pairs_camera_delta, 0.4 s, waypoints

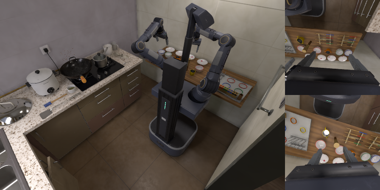R 491 -437 1470, 6 66 75, -92 -25 29, 70. L 197 -525 1484, 27 47 84, -73 -47 50, 110. Base. Camera 1782, -3 -70 -72

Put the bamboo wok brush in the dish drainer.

R: position x=-3 y=+17 z=+78 rotation rx=-2.8 ry=-3.5 rz=-1.9 | L: position x=+0 y=+0 z=+0 | base forward=+0 left=+0 turn_left=+0.0
